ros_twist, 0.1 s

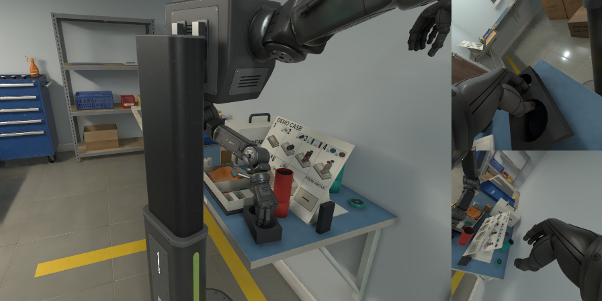R 302 -401 1363, 11 16 -98, 53 83 20, 40, tips 12 13 104, 18 66 105, 3 66 106, -10 66 103, -24 68 92. L 122 -134 843, 0 -1 -100, 42 91 0, 9, tips 13 -26 104, 20 -48 105, 6 -49 104, -8 -34 48, -18 -34 43. Base. Camera -456 -608 1357, 62 70 -36, 75 -66 3

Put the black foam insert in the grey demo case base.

right_twist: {linear: {x: 0.030, y: 0.021, z: -0.083}, angular: {x: 0.00, y: 0.00, z: 0.00}}
right_gripper: {position: 0.040}
right_thumb: {thumb_x: 0.000, thumb_y: 0.000, thumb_z: 0.000}
right_index: {index_x: 0.000, index_y: 0.000, index_z: 0.000}
right_middle: {middle_x: 0.000, middle_y: 0.000, middle_z: 0.000}
right_ring: {ring_x: 0.000, ring_y: 0.000, ring_z: 0.000}
right_little: {little_x: 0.000, little_y: 0.000, little_z: 0.000}
left_twist: {linear: {x: -0.037, y: 0.039, z: 0.119}, angular: {x: 0.05, y: -0.08, z: -0.63}}
left_gripper: {position: 0.000}
left_thumb: {thumb_x: 0.000, thumb_y: 0.000, thumb_z: 0.000}
left_index: {index_x: 0.000, index_y: 0.000, index_z: 0.000}
left_middle: {middle_x: 0.000, middle_y: 0.000, middle_z: 0.000}
left_ring: {ring_x: 0.000, ring_y: 0.000, ring_z: 0.000}
left_little: {little_x: 0.000, little_y: 0.000, little_z: 0.000}
cmd_vel: {linear: {x: 0.000, y: 0.000}, angular: {z: 0.00}}
